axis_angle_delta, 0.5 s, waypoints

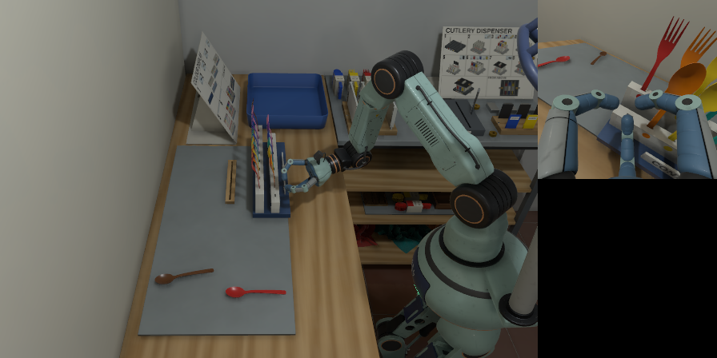R 466 -238 973, 90 37 -23, 32 -92 -22, 25, tips 0 -21 133, 18 10 132, -17 10 132. Base. Camera 523 910 1973, -1 -76 -65, -100 -1 2

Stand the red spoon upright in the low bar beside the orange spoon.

position: 1.3 11.8 -1.9; rotation: 0.25 0.85 0.47 43.7; gripper: 2.8; thumb: 0.0 -0.2 0.0; index: 0.2 0.1 0.0; middle: -0.2 0.1 0.0
base: 0.0 0.0 0.0
